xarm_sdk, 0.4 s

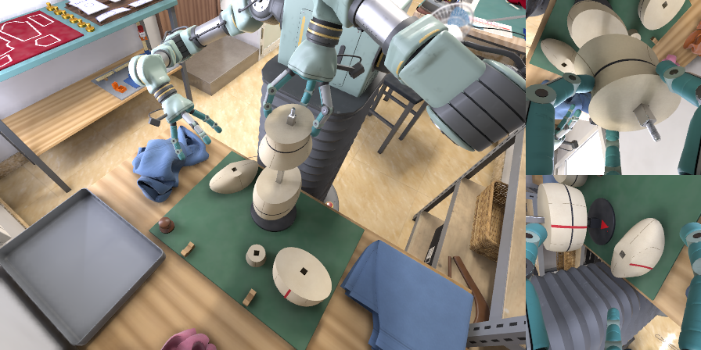R 409 -188 180, 5 77 -64, -29 -60 -74, 142, tips 0 -81 146, 71 41 146, -71 41 147. L 354 68 387, 31 2 -95, 34 93 14, 82, tips 0 58 146, 25 -16 146, -51 -31 147. Base. Camera 758 234 767, -50 -29 -82, -57 82 6
right.set_servo_cartesian([408.8, -188.2, 180.2, -130.8, 11.2, -13.3])
right.set_gripper_position(850)
right.move_thumb(0.0, -81.5, 146.2)
right.move_index(71.1, 40.6, 146.4)
right.move_middle(-70.8, 40.9, 146.5)
left.set_servo_cartesian([354.3, 67.9, 386.9, 171.8, 16.3, 157.4])
left.set_gripper_position(491)
left.move_thumb(0.0, 57.8, 146.3)
left.move_index(24.5, -16.2, 145.7)
left.move_middle(-51.2, -31.0, 146.9)
base.move(0.0, 0.0, 0.0)

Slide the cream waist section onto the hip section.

right.set_servo_cartesian([408.7, -188.1, 180.2, -130.9, 11.2, -13.3])
right.move_thumb(0.0, -81.6, 146.1)
right.move_index(71.3, 40.6, 146.3)
right.move_middle(-70.9, 40.8, 146.4)
left.set_servo_cartesian([353.9, 67.5, 291.3, 171.8, 16.4, 157.4])
left.set_gripper_position(402)
left.move_thumb(0.0, 26.9, 142.4)
left.move_index(7.6, -2.2, 137.7)
left.move_middle(-22.2, -2.0, 139.9)
